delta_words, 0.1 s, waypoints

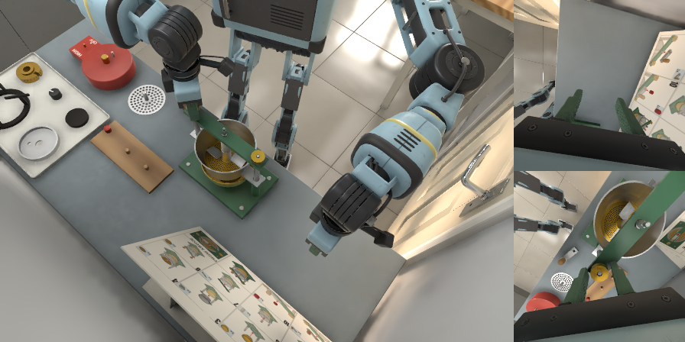R -123 665 474, 1 100 0, 20 0 -98, 40. L 162 731 197, 0 100 0, -65 0 -76, 60. Base. Camera 884, 3 90 43, 100 -3 0

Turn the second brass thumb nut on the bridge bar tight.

R near 1 ccw 15 L left 1 up 1 tipaway 0 B500500500
